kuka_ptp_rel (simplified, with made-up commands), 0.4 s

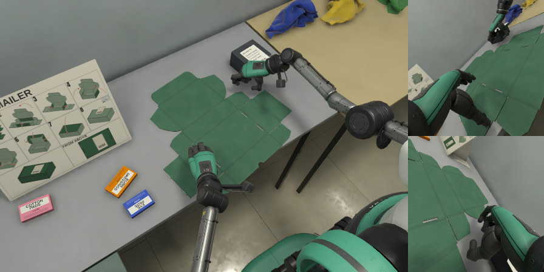R joints 64 -4 15 29 24 -59 -63, 711 -114 834, 12 10 -99, 67 72 15, 29, tips 16 17 107, 16 78 107, 6 44 74, -10 40 66, -21 39 60. L joints 18 64 -36 121 25 -34 39, 493 196 862, 32 -13 -94, -87 36 -34, 96, tips 15 12 123, 21 -106 124, 4 -106 125, -13 -107 122, -28 -104 102. Torso joints 268. Base. Camera 124 456 1777, 44 -29 -85, -52 -85 2

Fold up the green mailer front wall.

R: PTP_REL {A1 3.23, A2 -0.66, A3 10.82, A4 -8.05, A5 -7.19, A6 3.69, A7 -5.00}
R: GRIP(29.2)
L: PTP_REL {A1 -1.01, A2 -1.54, A3 -0.62, A4 -1.98, A5 -1.94, A6 1.53, A7 -0.14}
